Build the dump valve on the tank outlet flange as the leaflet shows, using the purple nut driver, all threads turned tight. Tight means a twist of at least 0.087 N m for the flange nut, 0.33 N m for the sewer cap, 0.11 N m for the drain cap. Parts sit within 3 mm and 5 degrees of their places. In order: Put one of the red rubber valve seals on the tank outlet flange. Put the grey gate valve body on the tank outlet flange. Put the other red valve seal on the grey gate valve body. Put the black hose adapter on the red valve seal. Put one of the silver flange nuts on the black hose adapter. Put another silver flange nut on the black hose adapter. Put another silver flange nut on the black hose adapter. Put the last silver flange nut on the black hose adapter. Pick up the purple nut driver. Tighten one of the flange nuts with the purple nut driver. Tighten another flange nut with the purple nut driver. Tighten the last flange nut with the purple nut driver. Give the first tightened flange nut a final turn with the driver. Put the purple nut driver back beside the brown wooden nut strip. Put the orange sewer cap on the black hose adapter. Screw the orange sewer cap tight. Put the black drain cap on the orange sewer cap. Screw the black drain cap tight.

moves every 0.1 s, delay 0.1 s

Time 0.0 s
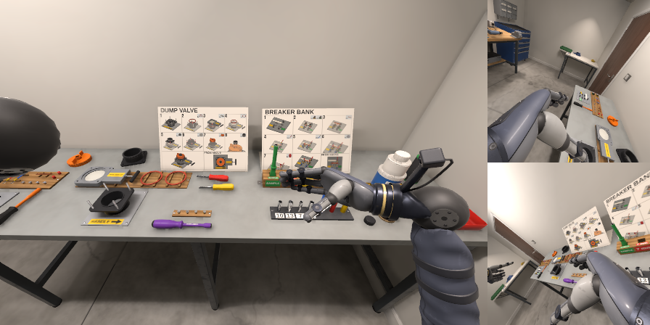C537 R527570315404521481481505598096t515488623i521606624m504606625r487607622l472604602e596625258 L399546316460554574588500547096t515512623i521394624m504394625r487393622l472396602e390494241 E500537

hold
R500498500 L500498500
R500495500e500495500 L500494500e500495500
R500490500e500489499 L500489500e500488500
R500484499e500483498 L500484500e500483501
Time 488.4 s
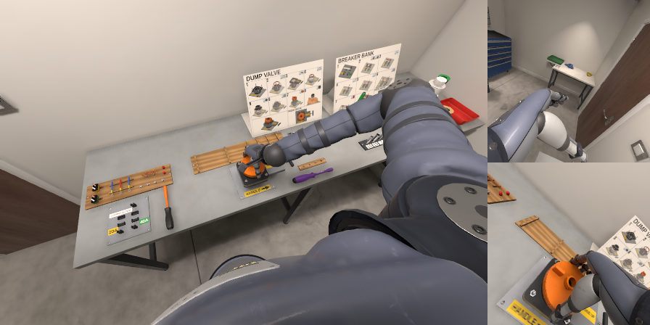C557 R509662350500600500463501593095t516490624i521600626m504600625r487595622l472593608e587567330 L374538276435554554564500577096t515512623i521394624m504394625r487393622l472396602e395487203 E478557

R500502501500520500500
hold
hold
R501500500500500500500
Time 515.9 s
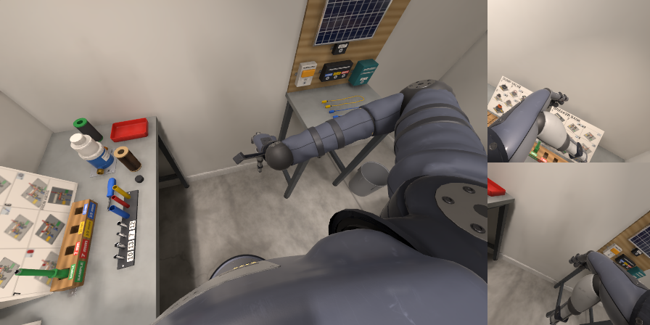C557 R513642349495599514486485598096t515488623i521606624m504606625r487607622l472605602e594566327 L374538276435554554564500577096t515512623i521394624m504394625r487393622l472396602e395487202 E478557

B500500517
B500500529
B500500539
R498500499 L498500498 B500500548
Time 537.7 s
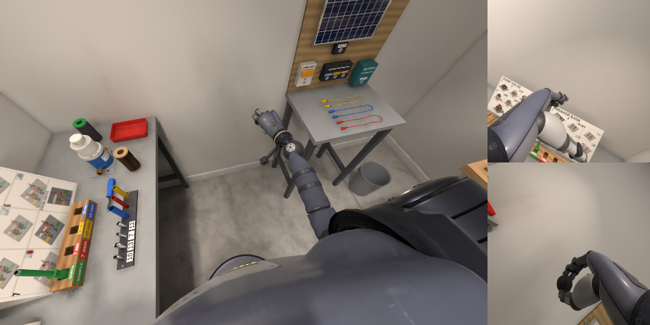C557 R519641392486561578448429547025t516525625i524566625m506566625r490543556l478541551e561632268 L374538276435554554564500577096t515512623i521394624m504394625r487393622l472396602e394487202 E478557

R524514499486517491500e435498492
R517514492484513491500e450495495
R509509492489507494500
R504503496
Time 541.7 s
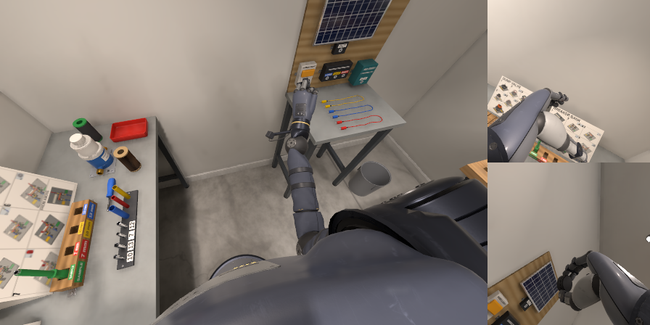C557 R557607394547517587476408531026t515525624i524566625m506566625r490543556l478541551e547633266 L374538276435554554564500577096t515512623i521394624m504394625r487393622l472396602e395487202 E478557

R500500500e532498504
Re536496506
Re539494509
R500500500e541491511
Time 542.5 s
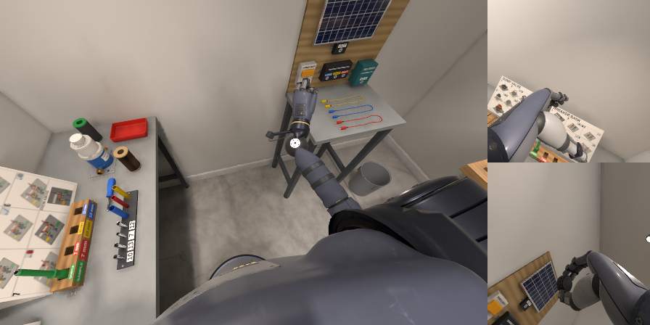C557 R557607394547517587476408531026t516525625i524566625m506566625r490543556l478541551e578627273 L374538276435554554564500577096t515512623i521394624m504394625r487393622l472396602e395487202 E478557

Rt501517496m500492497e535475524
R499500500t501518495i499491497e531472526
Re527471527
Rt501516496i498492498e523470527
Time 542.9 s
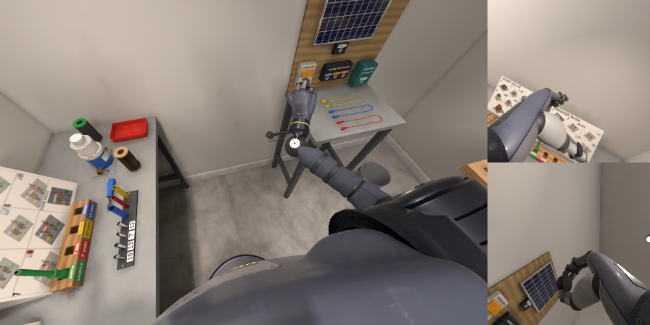C557 R557607394547517587476408530025t516525624i524566625m506566625r490543556l478541551e593616283 L374538276435554554564500577096t515512623i521394624m504394625r487393622l472396602e395487202 E478557

Rt501518495e519470527
Re514474523
hold
R500500500t501515497i499492498m499493498
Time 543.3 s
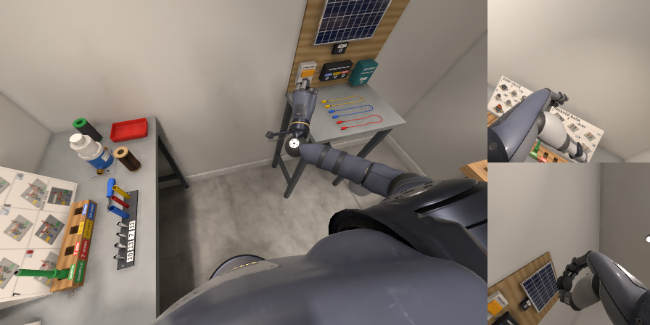C557 R557607394547517587476408530025t516525624i524566625m506566625r490543556l478541551e602604294 L374538276435554554564500577096t515512623i521394624m504394625r487393622l472396602e395487202 E478557

Rt501512497i499494498m499494498
Rm500494498
R500499500
R498501498498499499500
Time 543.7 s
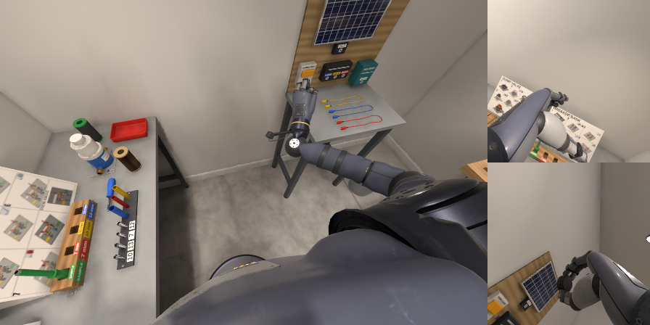C557 R557607394547517587476408531026t516525624i524566625m506566625r490543556l478541551e602603295 L374538276435554554564500577096t515512623i521394624m504394625r487393622l472396602e395487202 E478557

R494504493495496498500
R489509486490493497500
R483512480485489495500e518483495
R479515476481487494500e520479496
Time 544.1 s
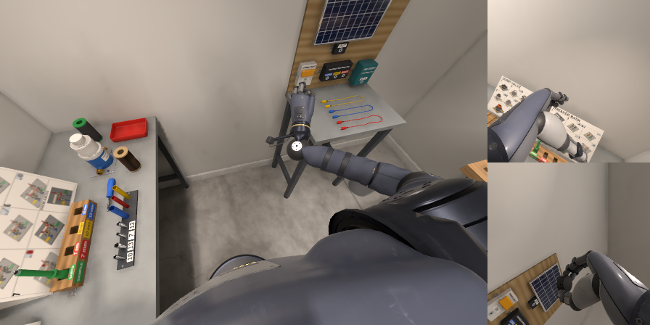C557 R553610390541525588471412538026t516525624i524566625m506566625r490543556l478541551e605601293 L374538276435554554564500577096t515512623i521394624m504394625r487393622l472396602e395487202 E478557

R477516474480486494500t500513497e519478498
R477517474479486494500t500512497
R477517475479486494500t500514497i499493499
R477517475479486494500t501516496i499492498m500493497
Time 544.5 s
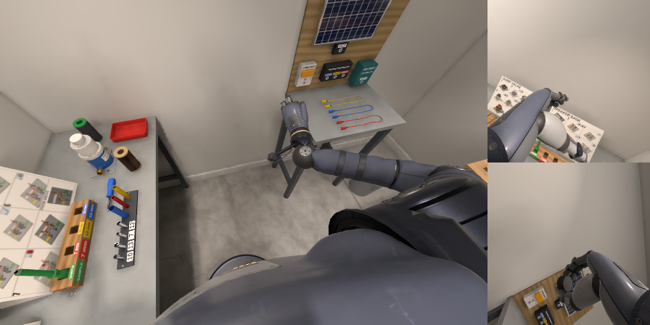C557 R544617381528545585456427553026t516525624i524566625m506566625r490543556l478541551e612593292 L374538276435554554564500577096t515512623i521394624m504394625r487393622l472396602e395487203 E478557

R477517475480486494500t501518496i499491498m500492497
R476517475480485494500
R476517475479485494500
R477517476479486493500
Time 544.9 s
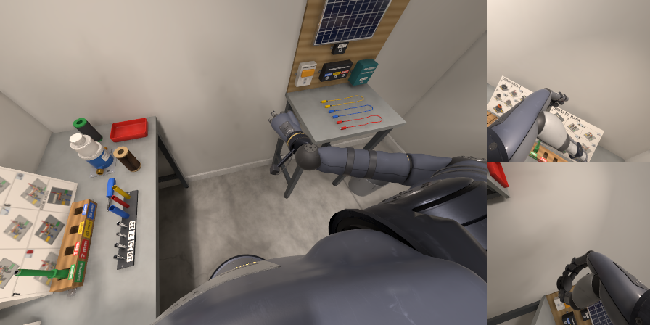C557 R532626368515569571436452560025t516525625i524566625m506566625r490543556l478541551e616586294 L374538276435554554564500577096t515512623i521394624m504394625r487393622l472396602e395487202 E478557

R476517476479486494500
R476518476479486494500
R476518476479486494500
R476518476479486494500
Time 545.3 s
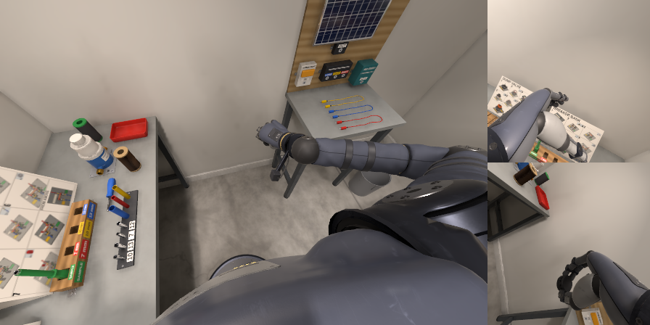C557 R523633359511585552422474558025t516525625i524566625m506566625r490543556l478541551e614584298 L374538276435554554564500577096t515512623i521394624m504394625r487393622l472396602e395487202 E478557

R477517477480486495500
R480514481483489495500
R486510486488492497500
R492506492493495498500t501515496i499493498m500493497
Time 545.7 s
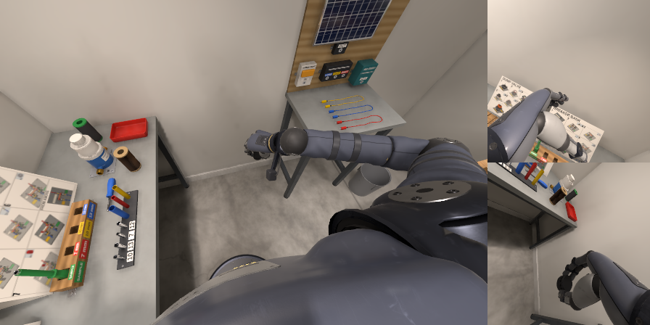C557 R514641349511595529411496546025t516525625i524566625m506566625r490543556l478541551e608586305 L374538276435554554564500577096t515512623i521394624m504394625r487393622l472396602e395487202 E478557

R497502497t501513497m500494498
R500500499499500500500t500512497i499494498
hold
hold
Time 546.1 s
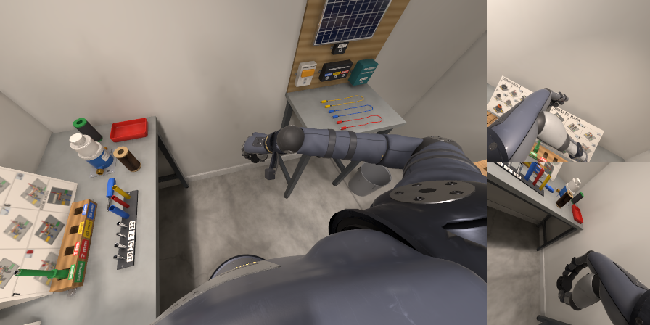C557 R512642346511597523409500542026t515525625i524566625m506566625r490543556l478541551e606587307 L374538276435554554564500577096t515512623i521394624m504394625r487393622l472396602e395487202 E478557

B498500500
B493500500
R500500499 B485500499
B476500499
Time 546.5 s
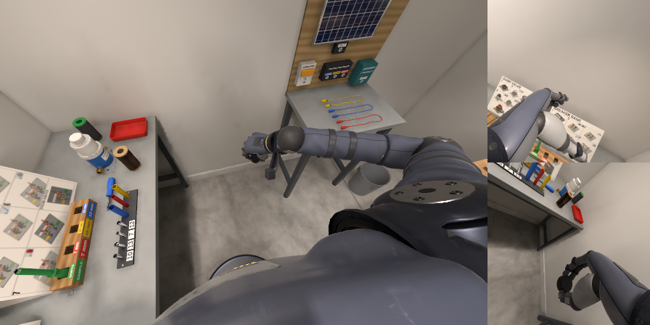C558 R512643346511597523409500542026t515525625i524566625m506566625r490543556l478541551e606586307 L374539276435554554564500577096t515512623i521394624m504394625r487393622l472396602e395487202 E478557

B468500499
Rt502513497i499495499 B461500499
B454500498
B448500498
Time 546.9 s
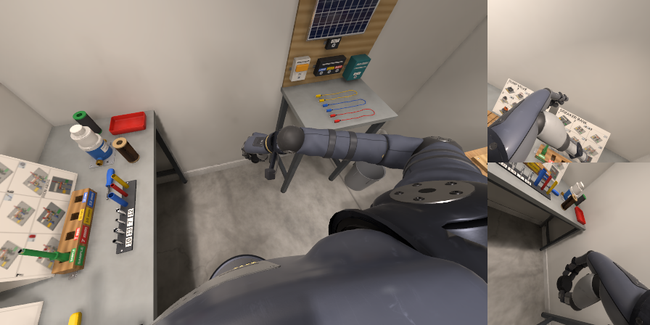C557 R512643346511597523409500542026t515525625i524566625m506566625r490543556l478541551e606586307 L374538276435554554564500577096t515512623i521394624m504394625r487393622l472396602e395487202 E478557

B442500498
B438500498
B434500497
B431500497
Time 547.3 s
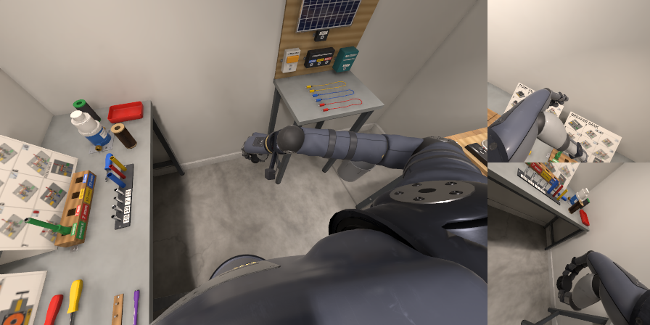C558 R512643346511597523409500542026t516525625i524566625m506566625r490543556l478541551e606586306 L374538276435554554564500577096t515512623i521394624m504394625r487393622l472396602e395487202 E478557

B428500497
B428500497
B428500497
B429500498
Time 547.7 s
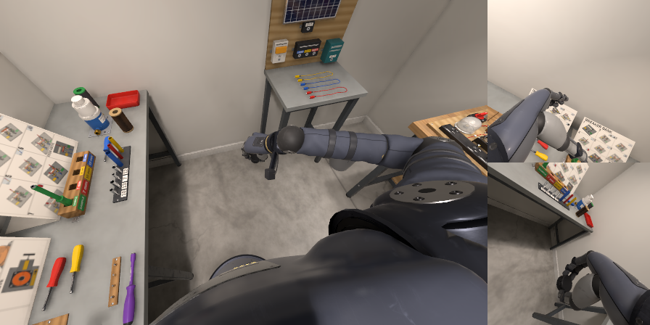C557 R512642346511597523409500542026t516525625i524566625m506566625r490543556l478541551e604587311 L374538276435554554564500577096t515512623i521394624m504394625r487393622l472396602e393487206 E478557

B430500498
B433500497
B437500497
B442500498
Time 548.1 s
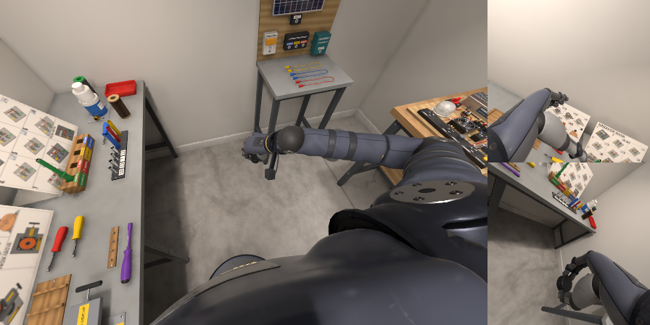C557 R512642346511597524409500542026t516525625i524566625m506566625r490543556l478541551e606587307 L374538276435554554564500577096t515512623i521394624m504394625r487393622l472396602e395487203 E478557

B447500498
B453500498
B460500499
B467500499
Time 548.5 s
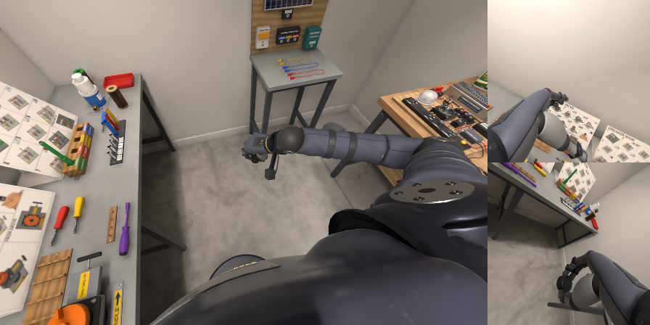C557 R511642347511597524409500542026t516525625i524566625m506566625r490543556l478541551e605587310 L374538276435554554564500577096t515512623i521394624m504394625r487393622l472396602e394487205 E478557

B475500499
B483500499
B491500500
B498500503
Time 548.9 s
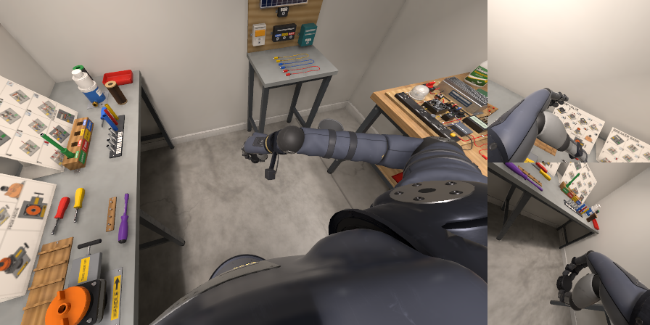C557 R511642347511597524409500542026t516525625i524566625m506566625r490543556l478541551e606587308 L374538276435554554564500577096t515512623i521394624m504394625r487393622l472396602e394487203 E478557

B501500508
B501500516
B500500524
R499499498 B500500531
